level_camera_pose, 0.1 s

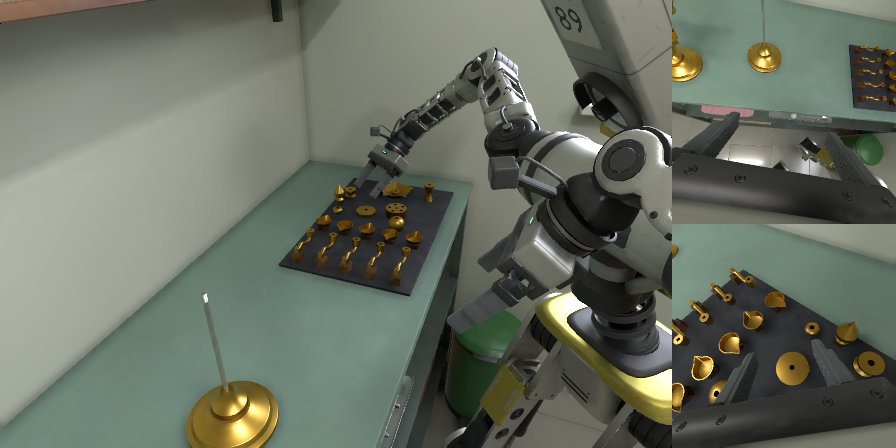R 65 573 1141, -63 69 -36, -49 1 87, 70. L 149 338 410, -50 82 28, 50 0 87, 110. Base. Camera 665, -2 52 86, 100 3 0
R516643535437569464451501587070 L537585352450582528550500587110 B500500500

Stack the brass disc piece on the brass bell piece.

R516649535437569465452500587070
